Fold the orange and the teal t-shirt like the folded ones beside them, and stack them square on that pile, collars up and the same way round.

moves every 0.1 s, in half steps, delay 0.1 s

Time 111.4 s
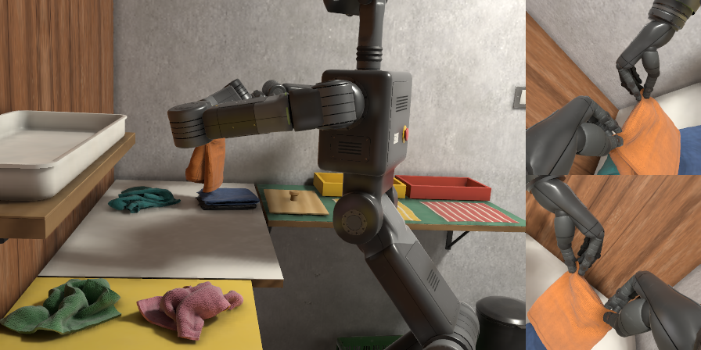C512 R470555710459591491412458481000t516537624i522552626m504552627r487547622l472549609e584524743 L463554684477591536548542423001t515461626i521445627m502445628r487453621l472451609e461535572

hold
hold
hold
R502496498
hold
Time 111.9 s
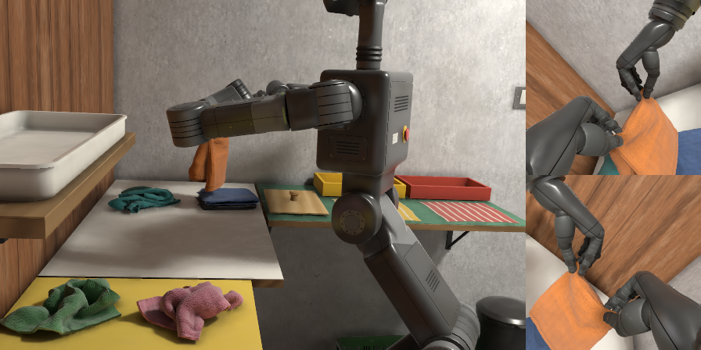C512 R471555712459591492411458482000t516537624i522552626m504552627r487547622l472549609e588524742 L464554686478591536547542422001t515461626i521445627m501445628r487453621l472451609e460535575

hold
hold
hold
hold
hold
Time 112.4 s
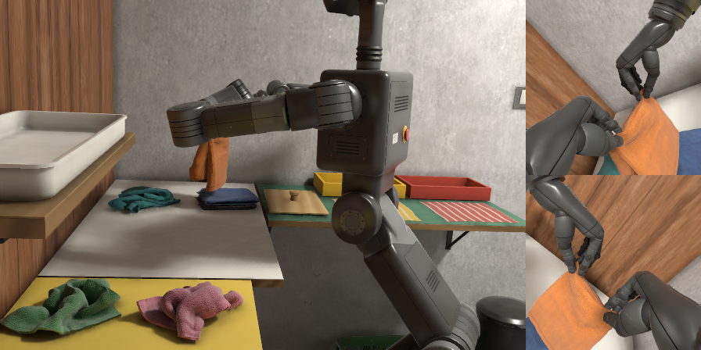C512 R472555712459591492411458482000t516537624i522552626m504552627r487547622l472549609e588524742 L464554686478591536547542422001t515461626i521445627m501445628r487453621l472451609e460535575

hold
hold
hold
hold
hold
hold
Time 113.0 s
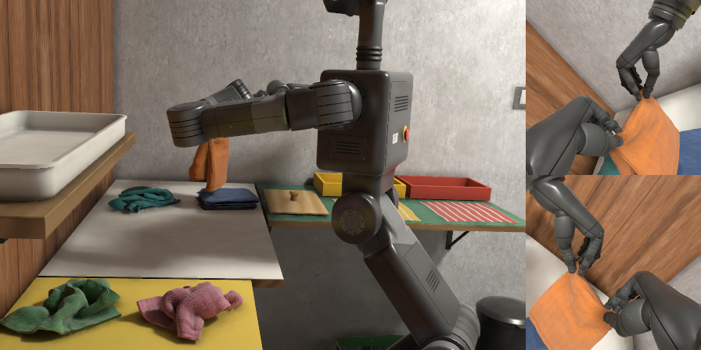C512 R472555712459591492411458482000t516537624i522552626m504552627r487547622l472549609e588524742 L464554686478591536547542422001t515461626i521445627m501445628r487453621l472451609e460535575

hold
hold
R490496497500492500500 L499498496500492500500
R480496499500484500500 L497498493500484500500
R476496500500480500500 L495498493500480500500
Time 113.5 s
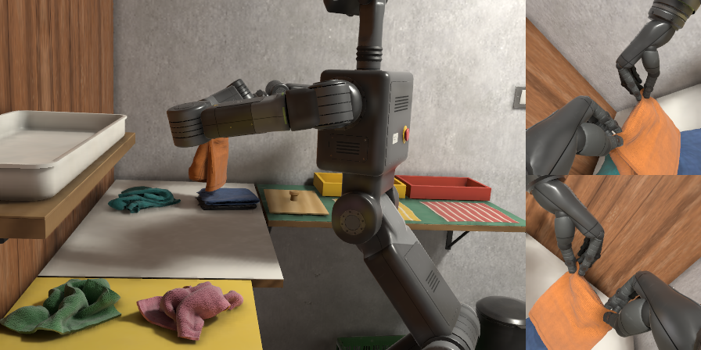C512 R470554712459591490412458479000t516537624i522552626m504552627r487547622l472549609e587524742 L464554686477591535550542424001t515461626i521445627m501445628r487453621l472451609e460535576

R474496498502480500500 L493498493500480500500
R476496498502482500500 L493496493502480500500
R474496496500482500500 L493496493502480500500
R472496496500480500500 L493498493500480500500
R470498495502478500500 L491500495498480500500
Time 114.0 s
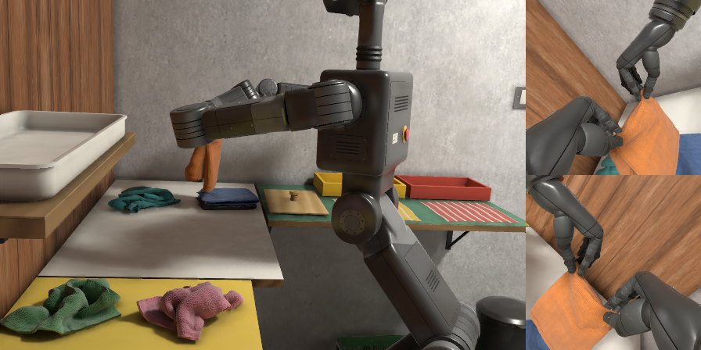C512 R464554711462591483416458465000t516537624i522552626m504552627r487547622l472549609e579525741 L462554685471590531562543434001t515461626i521445627m501445628r487453621l472451609e461536580

R468500495502478500500 L491500495500478500500
R466500495500478500500 L491500495500478500500
R467500493500478500500 L489502492500478500500e507496523
R467502493500478502500e446508484 L489502494500478500500e507494521
R471502494502480502500e450504484 L489502494500480502500
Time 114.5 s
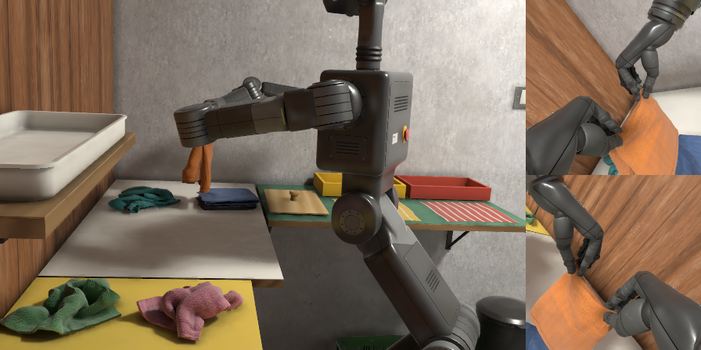C512 R455555710466591476425458449000t516537624i522552626m504552627r487547622l472549609e566530738 L458555684466591525574542447001t515462626i521445627m501445628r487453621l472451609e463537585

R475502494502484500500 L493502495500484500500
R483504493500488500500 L495506495500488500500
R488502496500492500500 L497504495500492500500
R494502497
L501500496500498500500
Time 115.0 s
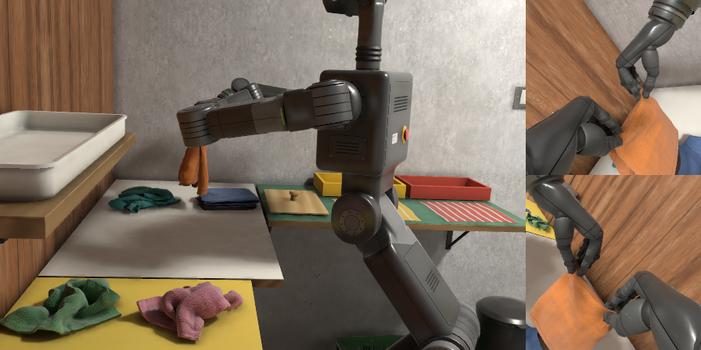C512 R450557709468591472432458440000t516537624i522552626m504552627r487547622l472549609e557531735 L456557683463591521579542456001t515461626i521445627m501445628r487453621l472451609e464537589

hold
hold
R502498498
hold
hold
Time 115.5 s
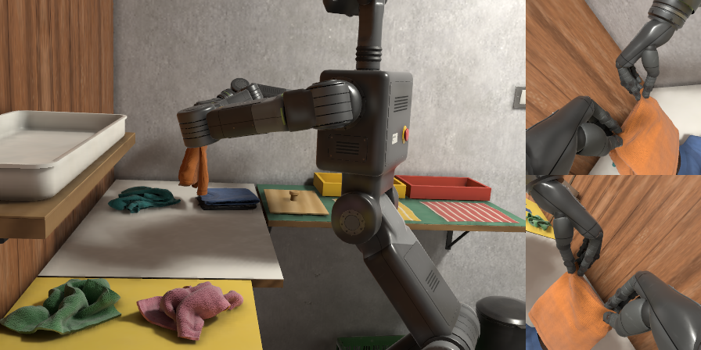C512 R450557709468591472432458440000t516537624i522552626m504552627r487547622l472549609e556531734 L456557683463591521579542456001t515461626i521445627m501445628r487453621l472451609e464537589

hold
hold
hold
hold
hold
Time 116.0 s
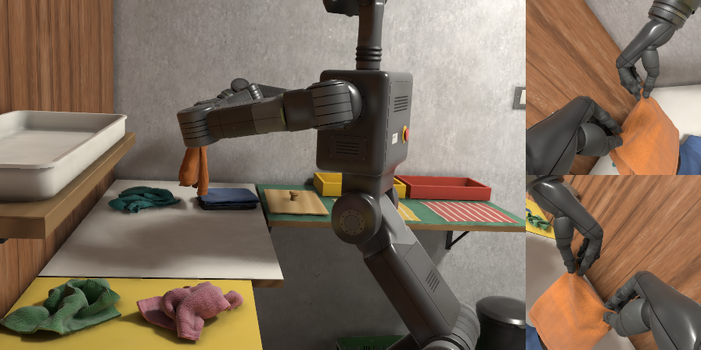C512 R450557709468591472432458440000t516537624i522552626m504552627r487547622l472549609e556531734 L456557683463591521579542456001t515461626i521445627m501445628r487453621l472451609e464537589

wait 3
R506504503 L506504503
R509512509 L509512509
R512516512500502500500 L512516512500502500500
R517518511 L515518508
R519518505 L517518505
R522520503 L522520503
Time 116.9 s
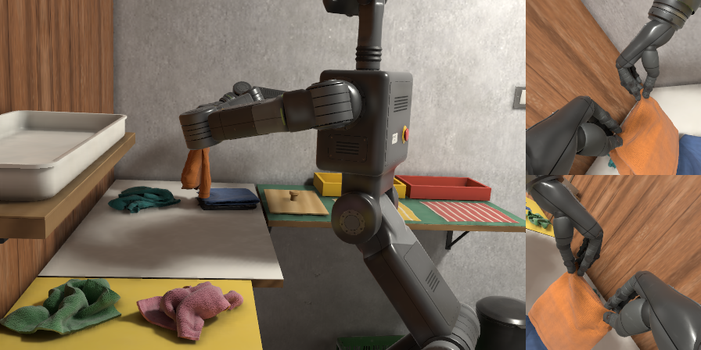C512 R452560712468591472431458441000t516537624i522552626m504552627r487547622l472549609e559533735 L458560686463591521579542456001t515461626i521445627m501445628r487453621l472451609e466539591

R526520504 L526522502
R530524503 L530524503
R532524503 L534524503
R534526503 L534524503e512510516
R536526505 L536526503
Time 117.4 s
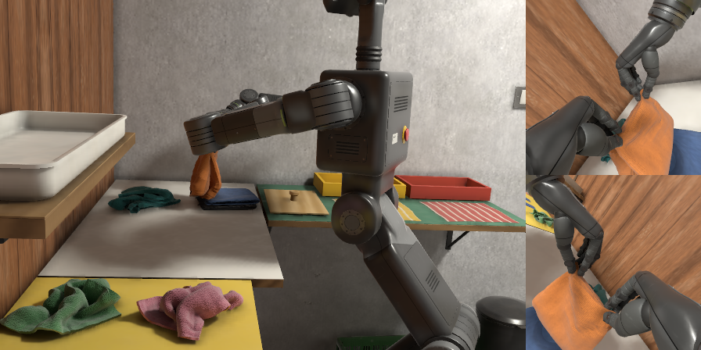C512 R459567713468591472431458441000t516537624i522552626m504552627r487547622l472549609e565536737 L465566687463591521579542456001t515461626i521445627m501445628r487453621l472451609e469543594

R538526504 L538526504
R538528504 L538528504
R538528506 L538530504
R538530504 L538530504
R540532506e536504503 L540532504
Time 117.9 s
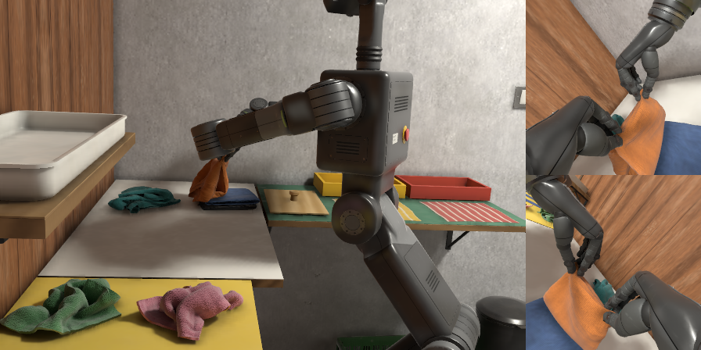C512 R468574715468591472431458441000t516537624i522552626m504552627r487547622l472549609e575539738 L474574689463591521579542456001t515461626i521445627m501445628r487453621l472451609e472547599

R540532504 L540532504
R538530506 L538532504
R538532504 L536534503
R534530505 L534530503e520512517
R522520501 L522520501
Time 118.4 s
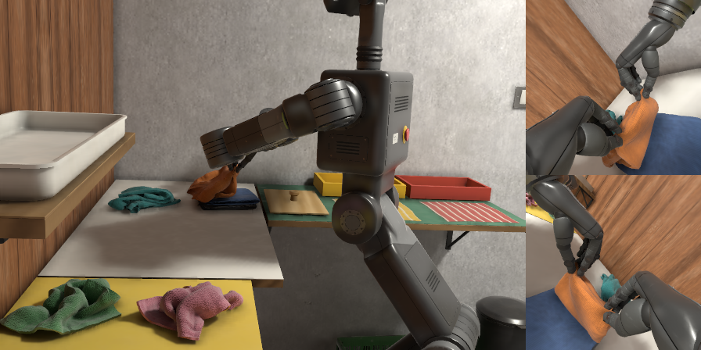C512 R478583717468591472431458441000t516537624i522552626m504552627r487547622l472549609e584541739 L484583691463591521579542456001t515461626i521445627m501445628r487453621l472451609e478553603

hold
L501498496
hold
hold
hold
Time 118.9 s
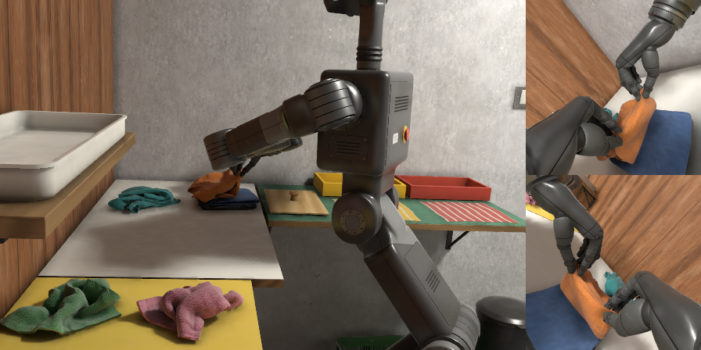C512 R480586718468591472431458441000t516537624i522552626m504552627r487547622l472549609e586542739 L486586692463591521579542456001t515461626i521445627m501445628r487453621l472451609e479554604

hold
R502494498 L503496496
hold
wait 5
R514512500 L514512498
R528526502 L528526502e525528508
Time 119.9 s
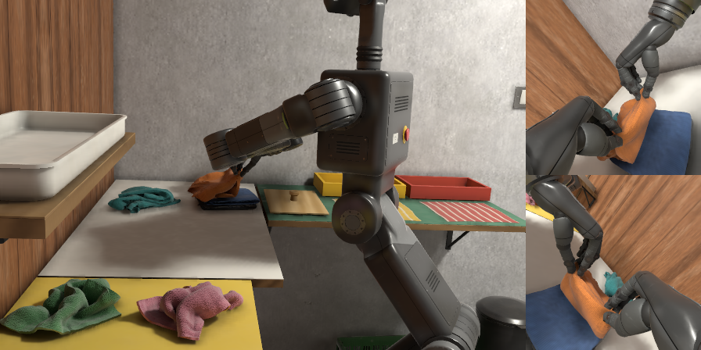C512 R481585718468591472431458441000t516537624i522552626m504552627r487547622l472549609e586542739 L487586692463591521579542456001t515461626i521445627m501445628r487453621l472451609e479554604

R534532505 L534532503e535544507
R532530505 L532530503e538548502
R528530502 L530530501e538546502
R526526502 L526530500e534536503
R524524502 L524528500e532532501
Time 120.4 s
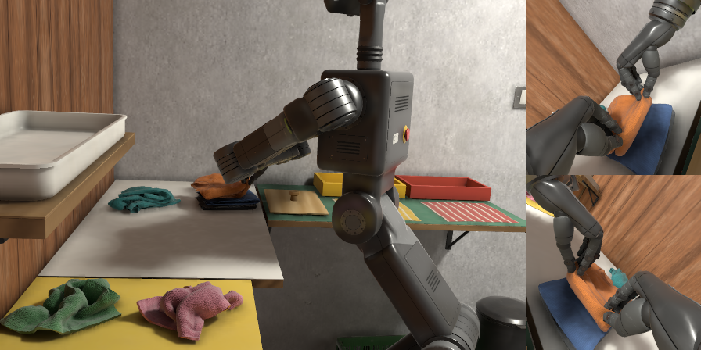C512 R488593720468591472431458441000t516537624i522552626m504552627r487547622l472549609e592543738 L494593693463591521579542456001t515461626i521445627m501445628r487453621l472451609e487563606

R522522501 L522522501e535532499
R520520501 L520520501e528526500
R518518501 L518518501e520516503
R514514502 L514514500e518512503
R510512502 L512510500e518514501
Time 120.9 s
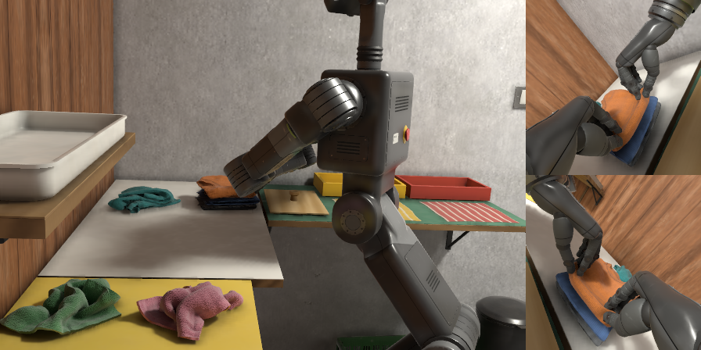C512 R493599721468591472431458441000t516537624i522552626m504552627r487547622l472549609e595545738 L499600694463591521579542456001t515461626i521445627m501445628r487453621l472451609e494570606

R506506499 L506506499e514510500
R504502499 L502502498
hold
hold
hold
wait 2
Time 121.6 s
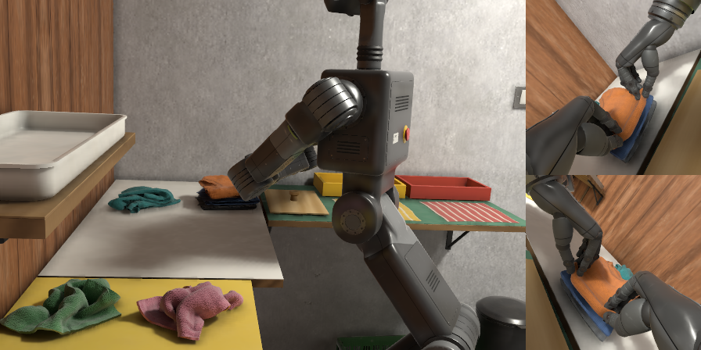C512 R495601721468590472431457441000t516537624i522552626m504552627r487547622l472549609e596545738 L501601695463591521579542456002t515462626i521445627m501445628r487453621l472451609e496572606

L500500498
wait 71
Rt503533484i497479490m501489493r500502500l500502500 L500500498t505463482i498522491m503513493r500499501l500498500
R502500500t501516493i499494497m500500497r500511501l498508501 L502500498t502482491i500506497m502502496r500491501l498490501
R504500501t499494499i499512500m500513499r499520501l498519501 Lt500507499i500491499m501486500r499482501l500483501
R504500501t498484500i499518500m500517500r500519500l500519500 L505498497t499518499i499484499m502487499r500474501l500480500
R502498498t498481501i499518499m501514499r501512499l501514499 Lt499521499i499483499m502486498r501480499l501488499
R502496498t499485501i500513498m500511499r501509499l501507499 L503494496i499488498m501492498r501490499l501491499
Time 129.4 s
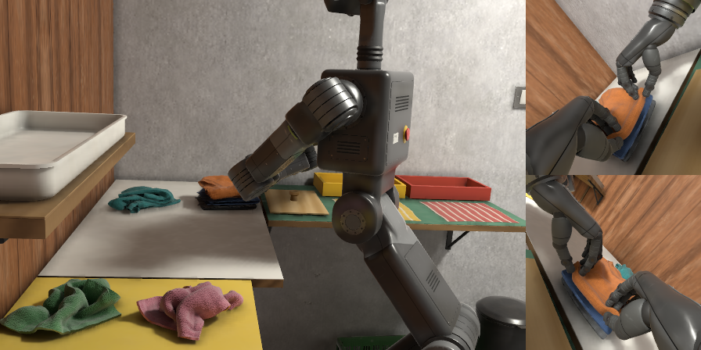C512 R495601721468591472431458441015t516533623i521562626m504563626r486564623l471565610e597545738 L501602695463591521579542456015t515466624i522437626m503435627r486436623l472435610e497572606

R500494498t500495500i500504499m500505499l501506499 Lt500505500i499496499m500496499r501498499l501494499
R500494500m500502500 Lt500500501r500501500
R500494500t500502500l501503500 L500496498i500501501l500498500
R500492500i500499500 L501492496
R500486500502500500500 L501486496
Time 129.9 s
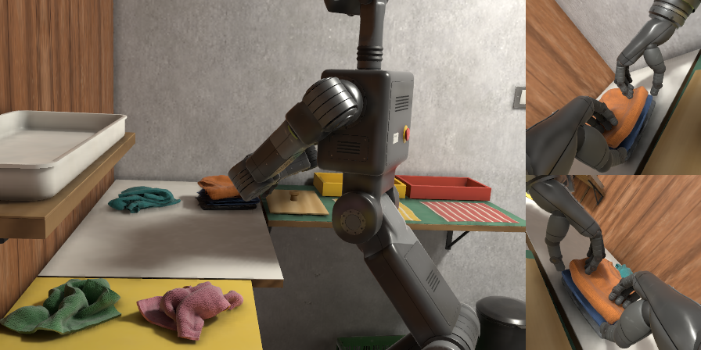C512 R496601722468591472431458441038t515520624i521573625m504573625r487573622l472575609e597544738 L502601694463591521579542456038t515480625i521427625m504427625r488427622l473425609e497572606

R500478500504500499500 L499478496498500498500
R500468498505500495500 L499468496497500493500
R498460498505500493500 L499460496495500491500
R498458500505500493500 L499458496495500491500
R498460500507500493500 L499460494495500491500e492482513
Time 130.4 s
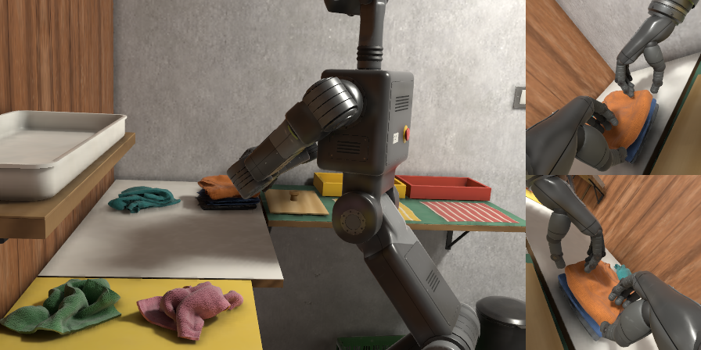C512 R496595722471592475430461440036t515521624i521573625m504573625r487573622l473575609e598541739 L502595694467592519581538455037t515479625i521427626m504427625r488427622l472425609e496571606

R496466499507500493500 L497466491495500493500e486480510
R492470499505502493500 L495470491495502493500e482476509
R486472498505504493500 L488472488495502493500e473472504
R478472497505504493500 L482472485495502491500e465464501
R470472495505504493500 L476474482495502491500e460460494
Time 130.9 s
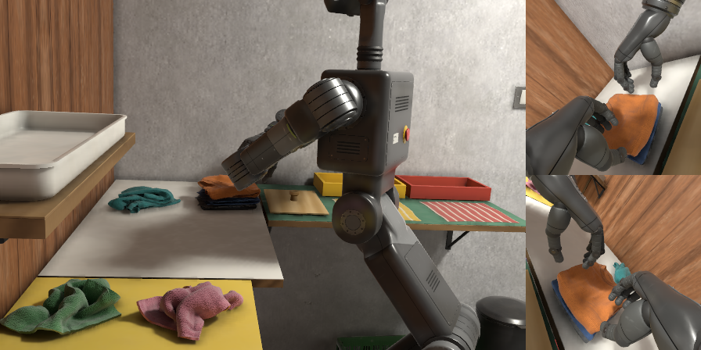C512 R494587723476595480427469439036t515521624i521572625m504573625r487573622l473575609e596537740 L501587692473595515582531453037t515479625i521427626m504427625r488427622l472425609e491566608

R462472496507506493500 L473474480495504491500e457458489
R458474496507508493500 L465474475495504493500e452458481
R452474495505510493500 L462474472495506493500e449456476
R446474496505510493500e447488502 L456474471495506491500e448456468
R440476495505512491500 L452476468495506491500e455466461
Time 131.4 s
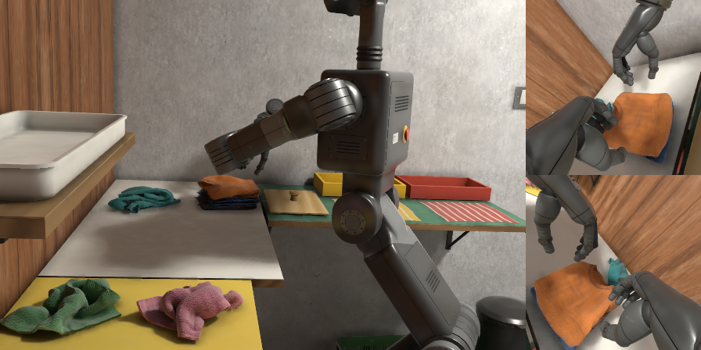C512 R484581722482597486422477442036t515521624i521572625m504573625r487573622l473575609e587535741 L493581687480597512583523449037t515479625i521427626m504427625r488427622l472425609e479555603

R432476494507512491500 L447476466495508491500
R428478493505514493500 L443478463493510493500
R424478493505514493500 L437480460493510493500
R418478494505516493500 L435480460495508493500
R412480493505518491500 L430480457495508491500
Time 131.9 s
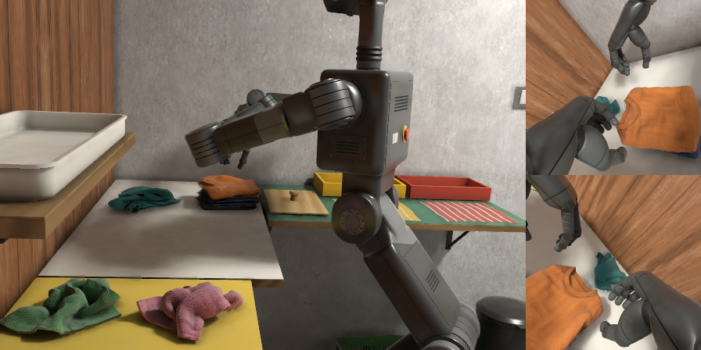C512 R467576721488599492414486450036t515521624i521572625m504573625r487573622l473575609e569532739 L480576678489599508580514442037t515479625i521427626m504427625r488427622l472425609e469549590

R408480492505518491500 L426482454493510491500
R404482492505518491500 L422482452493512493500
R400484491505518491500e393474443 L421484450493512493500
R400486493505520493500e391472433 L423486450493512493500
R402486493505520493500e388472414 L424488452493510493500
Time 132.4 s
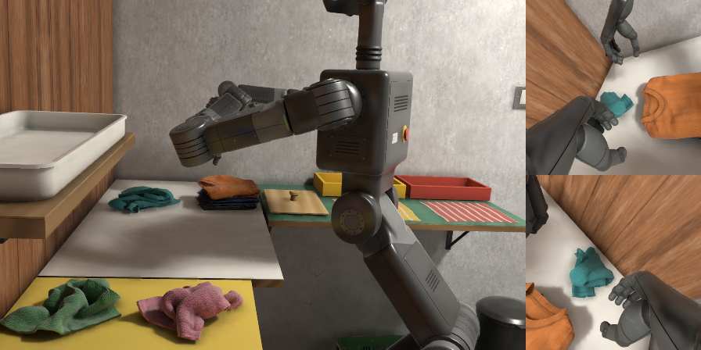C512 R443572720496600497407496464036t515521624i521572625m504573625r487573622l473575609e544527728 L461572666496600503575505434037t515479625i521427626m504427625r488427622l472425609e463545573

R432490494505514495500 L445492465497508495500
R470492495
L499498496
R506498503500500502500
hold
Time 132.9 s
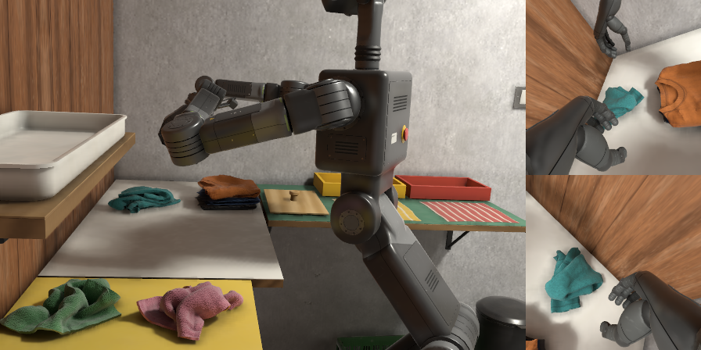C512 R429570718501600500404501473036t515521624i521572625m504573625r487573622l473575609e528523715 L450570659500600501571500430037t515479625i521427626m504427625r488427622l472425609e461543565

hold
hold
hold
R503496496
hold
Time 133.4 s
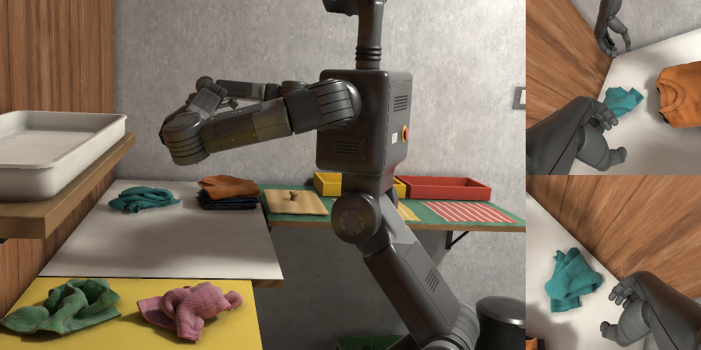C512 R429570719500600500404500473036t515521624i521572625m504573625r487573622l473575609e528523715 L450570659500600501571500430037t515479625i521427626m504427625r488427622l472425609e461543565

hold
L502498498
hold
R503498496
L496502497t500503500i500497500m500497501r500496500l500497500
L477514492t500504500i500496500m500496501l500496500
L459524488m500496500r500496500l500496500
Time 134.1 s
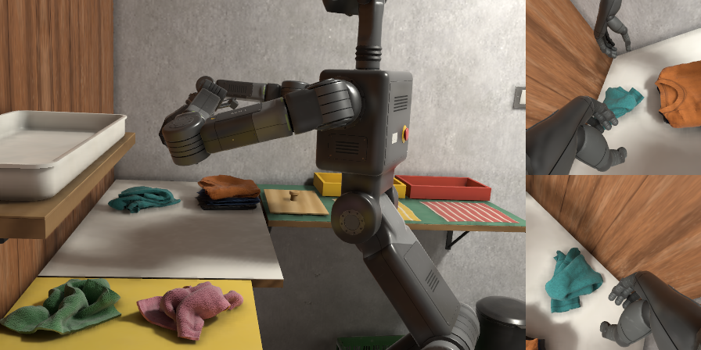C512 R429570718500600500404500473036t515521624i521572625m504573625r487573622l473575609e529523715 L449571659500600501571500430040t515480625i521426626m504426625r488425622l472424609e461543565

L452530485
L452530485
L452530485
L453530487
L453530487
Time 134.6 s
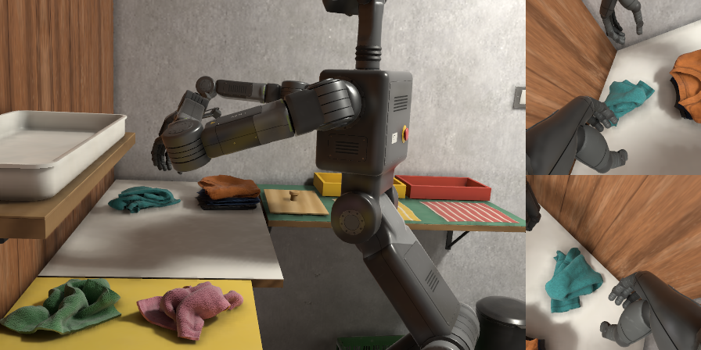C512 R429570718500600500404500473036t515521624i521572625m504573625r487573622l473575609e529523715 L437579655500600500571500430045t515483625i521423626m504423625r487423622l472421609e462545560

L453528487
L451528487
L451530487
L451530487
L454530485
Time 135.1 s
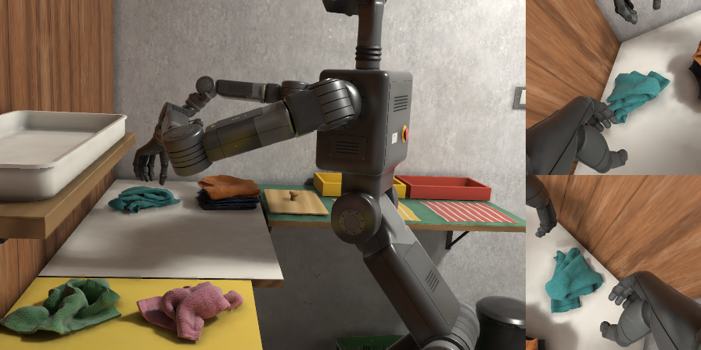C512 R429570718500600500404500473036t515521624i521572625m504573625r487573622l473575609e529523715 L424587652500600500571500430045t515483625i521423626m504423625r487423622l472421609e462548558

L453528487
L453528487498500502500
L451528487
L459526488
L477514492
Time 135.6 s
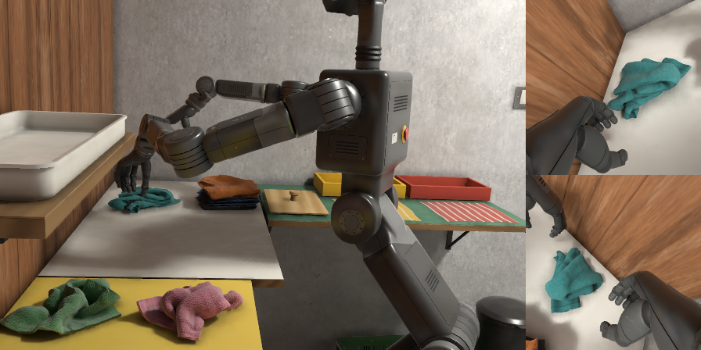C512 R429570718500600500404500473036t515521624i521572625m504573625r487573622l473575609e529523715 L412595648500600499571499430045t515483625i521423626m504423625r487423622l472421609e463549560

hold
hold
L502498498
hold
R503500496500504500500t500499500i500501500m500501500r500501500l500501500 L498498502502500500500t500496500i500504500m500504500r500504500l500504500
R502510488500518500500 L492498511505504505500t501494499i500503499m500501500
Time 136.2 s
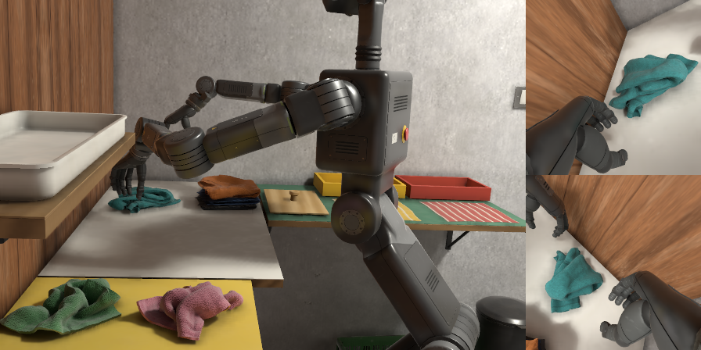C512 R429570718500600500404500473036t515521624i521572625m504573625r487573622l473575609e529523715 L410597647500600499571500430045t515483625i521423626m504423625r487423622l472421609e463549560

R501520480500532500500 L487498520509508507500t500497500i500502500r500501500l501500500
R502524476500536500500 L484498526509510507500t500497500i500502500m500501500r500502500l500501500
R501524478500536500500 L482498524509510507500t501491498i500505499m500503499
R501526478500534500500 L483498522511510510500t500500499i500501500m500503500
R501526478500532502500 L483498520511508508500t500502500l500501500
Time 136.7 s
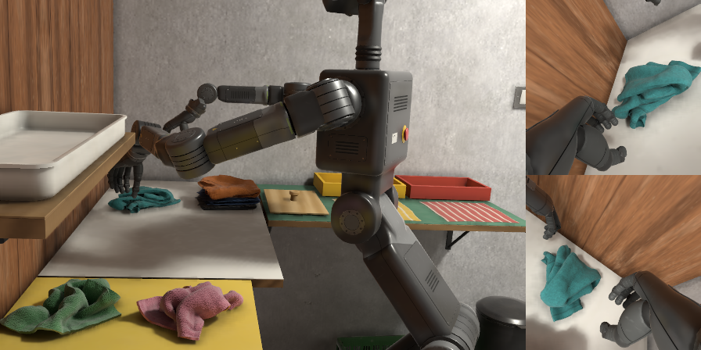C512 R429575714500600500400500497038t515521624i521573625m504573625r487574622l473576609e531524718 L406597652495600506566507426035t515477624i521428625m504426625r488427622l472424609e463550563

R501526478500530502500 L485498520509508507500
R501528480500530500500e489498490 L485498520509508507500
R501530482500528500500 L485500518509508507500
R500528484500526500500 L487500516507506505500
R502528484500524500500 L489498517507506505500
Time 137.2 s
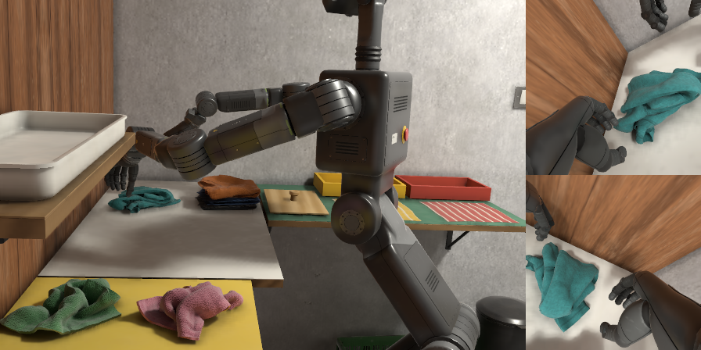C512 R429583709500600500403500524038t515521624i521573625m504573625r487574622l473576609e530524717 L401597658489598514560518422036t515478624i521427625m504427625r488427622l472425609e464551567

R502530484500522500500 L490500515507506505500
R500530486500520500500 L490500513505504505500
R500532488500518500500 L492500511506504503500
R502532490500516500500 L492500511504504503500
R502532488500514500500 L495502509504504503500
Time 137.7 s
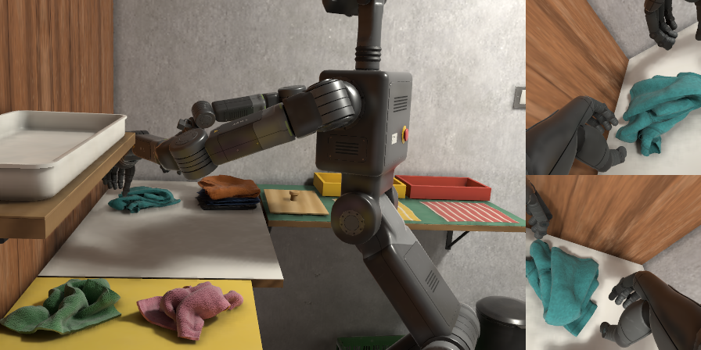C512 R429591706500600500409500542038t515521624i521573625m504573625r487574622l473576609e527528714 L397598662486597520556524420036t515479624i521427625m504427625r488427622l472425609e465552571

R502532490500512500500 L497502508
R501534492500510500500 L497502506
R499534494500510500500 L499504506
R499536494500508500500 L497506506
R499540494500506500500e486518476 L497512504
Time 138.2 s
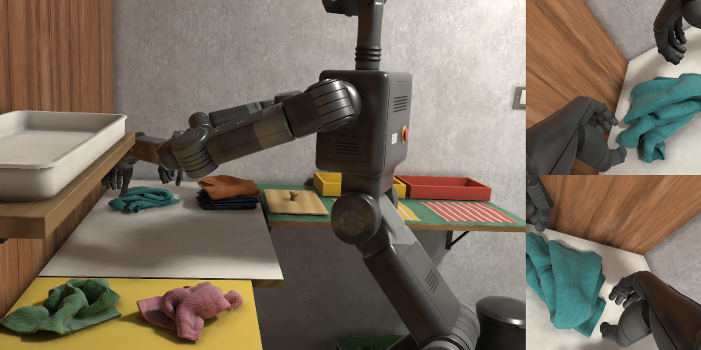C512 R428600704500600500414500551038t515521624i521573625m504573625r487574622l473576609e525533709 L396599664486597522554526420036t515479624i521427625m504427625r488427622l472425609e465552575

R501540496502504500500 L500516502
R501536496500504500500 L502522502
R503530496 L500526502
R502522498 L500528502
R502518498 L502528502
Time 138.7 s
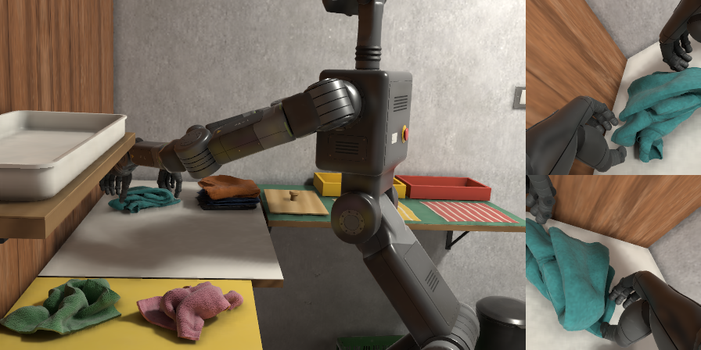C512 R428610703500600500416500555038t515521624i521573625m504573625r487574622l473576609e523537705 L394605665486597522554526420036t515479624i521427625m504427625r488427622l472425609e467553579

R502512500 L502528502
R502510498 L502524500
L502514498
hold
hold
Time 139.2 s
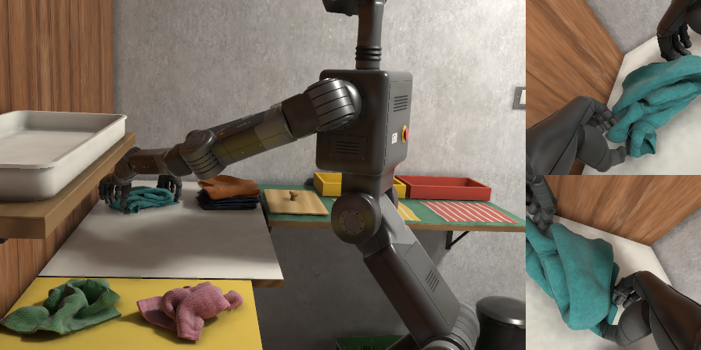C512 R428613703500600500416500555038t515521624i521573625m504573625r487574622l473576609e523539703 L394611665486597522554526420036t515479624i521427625m504427625r488427622l472425609e469554584

Rm500500501
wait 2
Rm500501501 L504496501
hold
R504502499500500500500i500500501 L504496501
hold
Rt500499500
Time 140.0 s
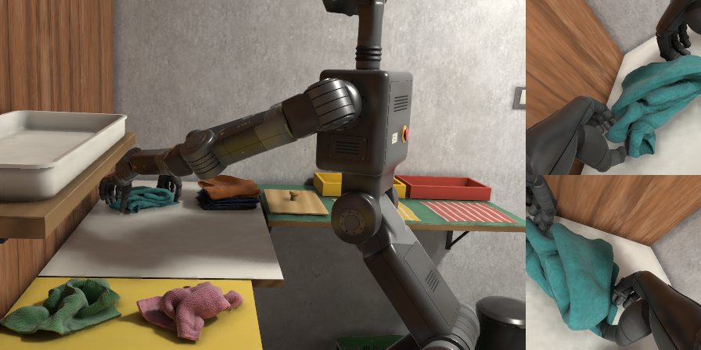C512 R427613703500600500416500555038t515520624i521573625m504573625r487574622l473576609e522539703 L394612666486597522554526420036t515479624i521427625m504427625r488427622l472425609e469554584

hold
Rt500500501i500497499m500499500r500499500l500499500 Lt500499500i500502500m500501500r500501500l500501500
Rt500504500i500493499m500495500r500495500l500495500 Lt500496500i500505500m500505500r500505500l500505500
Rt500505500 L502500498i500505500
Rt500506500m500495500r500495500l500495500 L505500497t500496500i500506500m500505500r500505500l500505500
Rt500505500i500496500m500495500r500495500l500495500 L505500497t500496500i500506500m500505500r500505500l500505500
Rt500505500i500496500m500495500r500495500l500495500 L505500497i500506500m500505500r500505500l500505500
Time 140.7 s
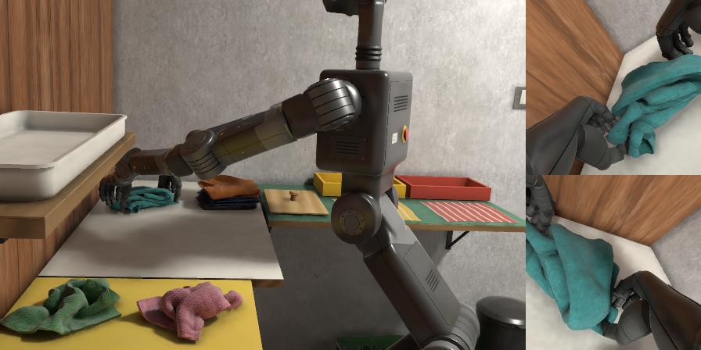C512 R427613703500600500416500555029t515524625i521566625m504568625r487569622l473571609e523539703 L394612666486597522554526420027t515475624i521433626m504432625r488432622l472430609e469555584

Rt500506500i500496500m500495500r500495500l500495500 Lt500496500i500506500m500505500r500505500l500505500
Rt500506500i500496500m500495500r500495500l500495500 L502500498t500496500i500506500m500505500r500505500l500506500
Rt500506499i500496500m500495500r500495500l500495500 Lt500496500i500506500m500505500r500505500l500506500
Rt501507499i500496500m500495500r500495500l500495500 Lt500496500i500506500m500505500r500505500l500506500
Ri500495500m500495500r500495500l500495500 Lt500496500i500507500m500505500r500505500l500506500
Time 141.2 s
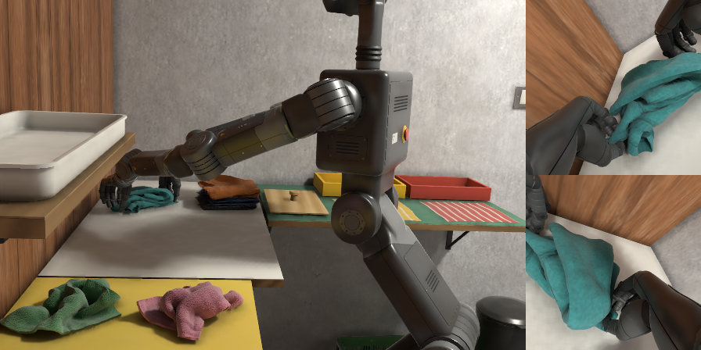C512 R428613702500600500416500555017t514529625i521562625m504561625r487562622l472564609e523539703 L395612665486597522554526420015t515470624i521441626m504439625r488439622l472437609e469555584

Ri500495500m500495500r500495500l500495500 Lt500496500i500507499m500505500r500505500l501506500
Rt500504500i500495500m500495500r500495500l500495500 Lt500496500i500508498m500505500r500505500l501506500
Rt500504500i500494500m500495500r500495500l500494500 Lt500495500m500505500r500505500l500506500
Rt500505500i500494500m500495500r500494500l500494500 Lt500494500m500505500r500505500l500505500
Rt500506500i500493499m500495500r500494500l501494500 Lt500493500m500506500r500505500
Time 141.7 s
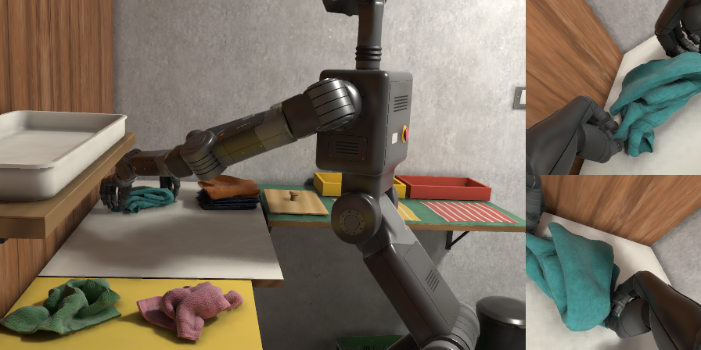C512 R427613703500600500416500555005t515534624i521555626m504554625r487554622l472556609e523539703 L395612665486597522554526420003t515466625i521449626m504447626r487447622l473447610e469555584

Rt500507500i500493498m500494500 Lt500494498i500503499m500502499
R504504501t501511496i500492497m500497498 Lt501479492i499512495m501506496
Rt502526490i498484494m501492496 Lt503467485i498520492m501510494
Rt504538482i497478490m501488494 Lt504462481i497523490m501512494
Rt505539481i498477489m501488494 Lt504462481
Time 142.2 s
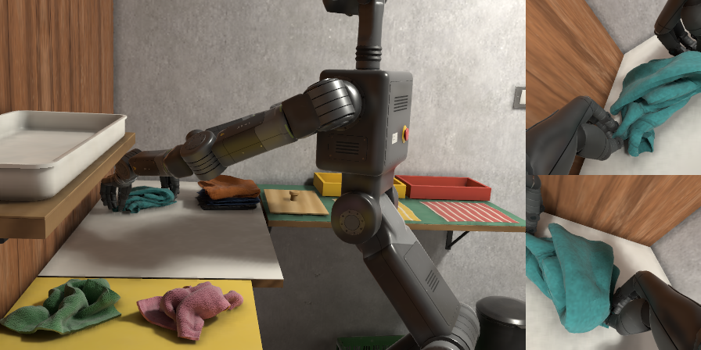C512 R427613703500600500416500555000t515536625i520551626m504551626r487547622l473549609e522539703 L394612665486597522554526420000t516463625i522448626m504450626r487453622l472451610e469555584

hold
hold
hold
R504492499 L509484491
R504480499500498500500m502489494 L517470482
